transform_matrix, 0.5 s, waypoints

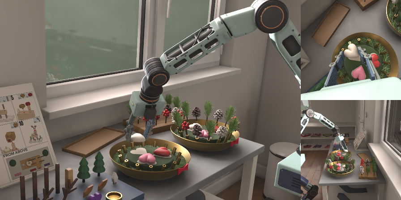R 541 299 109, 42 -21 -88, -46 -89 -1, 52. Base. Camera -306 1209 596, 63 -72 -28, -74 -67 6
matrix: 0.783 -0.460 0.419 0.541 -0.410 -0.888 -0.209 0.299 0.468 -0.009 -0.884 0.109; gripper: 0.052
base: 0.000 0.000 0.000

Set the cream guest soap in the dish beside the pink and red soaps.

matrix: 0.698 -0.618 0.362 0.524 -0.543 -0.786 -0.294 0.301 0.467 0.009 -0.884 0.087; gripper: 0.050
